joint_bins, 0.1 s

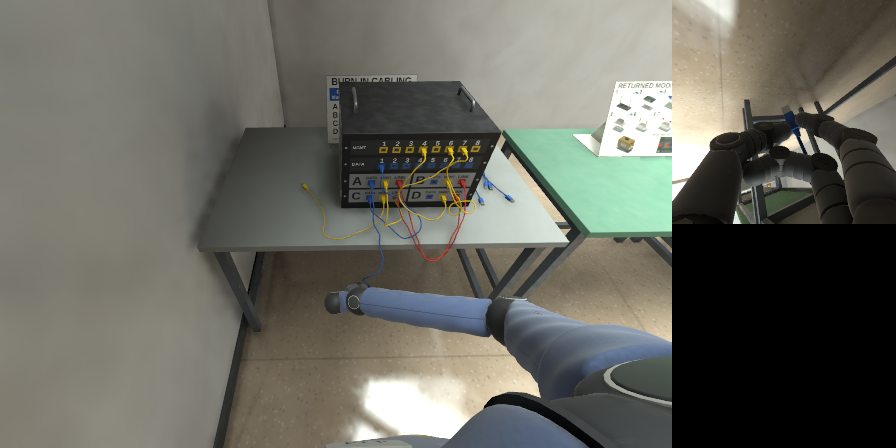R joints 29 31 -74 82 -9 -93 71, 683 -309 505, 32 -67 -67, 94 14 30, 0, tips 0 -2 170, 15 24 176, -15 -24 119. Torso joints 756. Base. Head -14 46. Camera 134 -24 1573, 67 -16 -72, -24 -97 0

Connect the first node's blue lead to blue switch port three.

131 140 121 146 126 131 127 0 128 128 128 128 128 128 128 128 128 128 128 128 128 128 128
